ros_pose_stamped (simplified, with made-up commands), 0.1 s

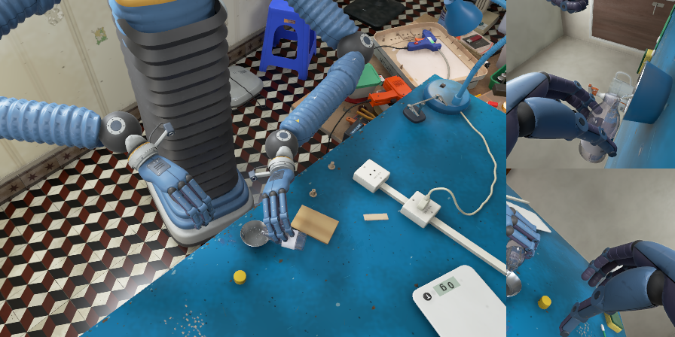R 748 -220 146, 49 19 -85, 81 27 52, 61, tips 15 4 144, 23 79 142, 6 79 142, -10 80 137. L 835 -47 50, 83 -18 -54, -34 60 -72, 40, tips 15 -17 145, 24 -73 143, 6 -71 143, -10 -65 137. Camera 1230 -343 916, -54 29 -79, 47 88 0
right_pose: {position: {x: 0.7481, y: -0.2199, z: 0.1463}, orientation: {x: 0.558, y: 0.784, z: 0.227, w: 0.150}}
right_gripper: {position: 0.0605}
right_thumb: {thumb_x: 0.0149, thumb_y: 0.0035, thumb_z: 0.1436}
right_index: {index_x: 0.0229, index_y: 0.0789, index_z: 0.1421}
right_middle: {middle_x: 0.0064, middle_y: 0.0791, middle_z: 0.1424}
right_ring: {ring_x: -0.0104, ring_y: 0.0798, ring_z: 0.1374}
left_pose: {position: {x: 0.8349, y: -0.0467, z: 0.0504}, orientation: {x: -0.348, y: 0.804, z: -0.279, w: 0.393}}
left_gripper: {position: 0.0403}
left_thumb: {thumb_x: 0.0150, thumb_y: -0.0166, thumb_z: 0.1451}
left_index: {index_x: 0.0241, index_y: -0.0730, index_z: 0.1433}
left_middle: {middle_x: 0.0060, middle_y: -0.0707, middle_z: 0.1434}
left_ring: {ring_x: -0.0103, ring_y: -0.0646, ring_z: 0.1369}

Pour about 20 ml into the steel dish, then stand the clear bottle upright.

right_pose: {position: {x: 0.7481, y: -0.2198, z: 0.1464}, orientation: {x: 0.558, y: 0.784, z: 0.227, w: 0.150}}
right_gripper: {position: 0.0609}
right_thumb: {thumb_x: 0.0150, thumb_y: 0.0031, thumb_z: 0.1435}
right_index: {index_x: 0.0229, index_y: 0.0781, index_z: 0.1421}
right_middle: {middle_x: 0.0064, middle_y: 0.0787, middle_z: 0.1423}
right_ring: {ring_x: -0.0103, ring_y: 0.0794, ring_z: 0.1375}
left_pose: {position: {x: 0.8359, y: -0.0451, z: 0.0485}, orientation: {x: -0.368, y: 0.807, z: -0.294, w: 0.357}}
left_gripper: {position: 0.0254}
left_thumb: {thumb_x: 0.0166, thumb_y: -0.0436, thumb_z: 0.1445}
left_index: {index_x: 0.0218, index_y: -0.0535, index_z: 0.1375}
left_middle: {middle_x: 0.0058, middle_y: -0.0599, middle_z: 0.1400}
left_ring: {ring_x: -0.0102, ring_y: -0.0621, ring_z: 0.1361}
